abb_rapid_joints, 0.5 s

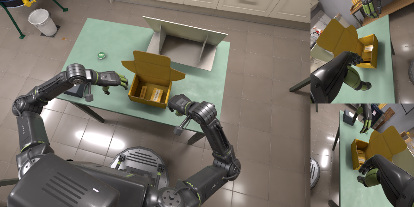R joints 43 43 -18 125 78 -99 0, 399 -178 163, 0 0 -100, 57 82 0, 10, tips 15 34 125, 21 59 125, 4 59 126, -13 60 121, -27 62 109. L joints 68 48 -54 115 82 -76 3, 446 124 154, 0 0 -100, -54 84 0, 75, tips 15 -2 124, 21 -91 125, 4 -92 125, -13 -93 122, -28 -93 108. Torso joints 353. Base. Camera 165 -174 909, 32 12 -94, 24 -97 -4
T_ROB_R: MoveAbsJ [43.3,43.0,-17.8,124.7,77.7,-98.6,-0.4], vmax, fine, tool0;
T_ROB_R: g_MoveTo 10.2;
T_ROB_R: Set_thumb [15.2,34.0,124.7];
T_ROB_R: Set_index [20.9,59.1,125.2];
T_ROB_R: Set_middle [4.1,59.2,125.6];
T_ROB_R: Set_ring [-12.7,59.7,121.3];
T_ROB_R: Set_little [-27.2,61.6,109.3];
T_ROB_L: MoveAbsJ [67.8,48.5,-54.2,114.7,82.2,-75.7,2.8], vmax, fine, tool0;
T_ROB_L: g_MoveTo 74.8;
T_ROB_L: Set_thumb [14.8,-1.7,124.1];
T_ROB_L: Set_index [21.4,-91.3,125.4];
T_ROB_L: Set_middle [3.7,-91.6,125.2];
T_ROB_L: Set_ring [-12.9,-92.5,122.1];
T_ROB_L: Set_little [-27.7,-93.3,107.7];
Set_torso [353.3];
Set_base [0.0,0.0,0.0];

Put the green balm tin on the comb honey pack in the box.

T_ROB_R: Set_thumb [15.3,34.0,124.7];
T_ROB_R: Set_index [20.9,59.2,125.2];
T_ROB_R: Set_middle [4.1,59.3,126.2];
T_ROB_L: MoveAbsJ [66.6,56.9,-52.7,108.9,67.2,-76.6,25.2], vmax, fine, tool0;
T_ROB_L: g_MoveTo 74.9;
T_ROB_L: Set_thumb [15.0,-1.7,124.0];
T_ROB_L: Set_index [21.3,-91.5,125.4];
T_ROB_L: Set_middle [3.7,-91.8,125.2];
T_ROB_L: Set_ring [-12.8,-92.0,122.0];
T_ROB_L: Set_little [-27.7,-93.5,107.7];
Set_base [-0.1,-0.1,0.0];
